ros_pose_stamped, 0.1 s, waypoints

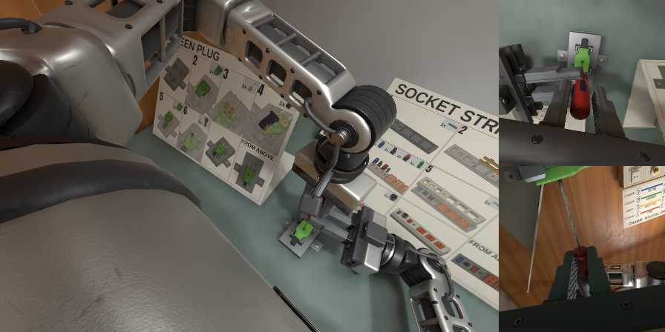R 324 105 913, -33 93 16, -94 -33 -1, 14. L 324 114 943, 1 1 -100, 6 100 1, 27. Base. Head 46 53. Camera 92 53 1331, 42 43 -80, 72 -70 0
right_pose: {position: {x: 0.3241, y: 0.1048, z: 0.9128}, orientation: {x: -0.530, y: 0.372, z: 0.619, w: 0.444}}
right_gripper: {position: 0.0140}
left_pose: {position: {x: 0.3238, y: 0.1136, z: 0.9431}, orientation: {x: 0.028, y: 1.000, z: 0.003, w: 0.004}}
left_gripper: {position: 0.0271}
base: {forward: 0.0000, left: 0.0000, turn_left: 0.000}
head: {pan: 0.798, tilt: 0.920}

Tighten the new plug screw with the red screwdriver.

right_pose: {position: {x: 0.3241, y: 0.1048, z: 0.9123}, orientation: {x: -0.530, y: 0.373, z: 0.619, w: 0.444}}
right_gripper: {position: 0.0000}
left_pose: {position: {x: 0.3234, y: 0.1152, z: 0.9433}, orientation: {x: -0.321, y: 0.947, z: 0.004, w: 0.003}}
head: {pan: 0.790, tilt: 0.912}
